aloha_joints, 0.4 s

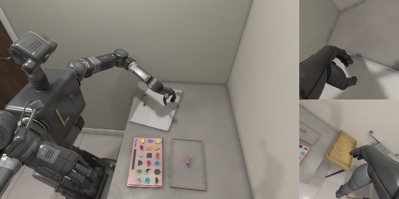R joints 126 74 -66 115 -81 110 -137, 313 -339 498, 0 0 -100, 100 0 0, 96, tips 15 -12 123, 21 106 124, 4 106 125, -13 107 122, -28 104 102. L joints 58 62 -74 98 36 -75 88, 497 408 64, 0 0 -100, -72 -69 0, 34, tips 15 -22 125, 24 -71 125, 7 -72 125, -10 -40 66, -21 -39 60. Torso joints 345. Base. Camera 590 -538 1019, -17 70 -70, 98 19 -4
[1.017, 1.086, -1.290, 1.717, 0.629, -1.315, 1.535, 0.36, 0.015, -0.022, 0.125, 0.024, -0.071, 0.125, 0.007, -0.072, 0.125, -0.010, -0.040, 0.066, -0.021, -0.039, 0.060, 2.192, 1.291, -1.149, 2.016, -1.407, 1.923, -2.389, 1.00, 0.015, -0.012, 0.123, 0.021, 0.106, 0.124, 0.004, 0.106, 0.125, -0.013, 0.107, 0.122, -0.028, 0.104, 0.102, 0.345, 0.000, 0.000, 0.000]

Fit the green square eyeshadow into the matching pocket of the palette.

[1.031, 1.073, -1.244, 1.410, 0.689, -1.208, 1.420, 0.36, 0.015, -0.022, 0.125, 0.024, -0.071, 0.125, 0.006, -0.072, 0.125, -0.010, -0.040, 0.066, -0.021, -0.039, 0.060, 2.191, 1.291, -1.149, 2.016, -1.407, 1.922, -2.389, 1.00, 0.015, -0.012, 0.123, 0.021, 0.106, 0.124, 0.004, 0.106, 0.125, -0.013, 0.107, 0.122, -0.028, 0.104, 0.102, 0.346, 0.000, 0.000, 0.000]
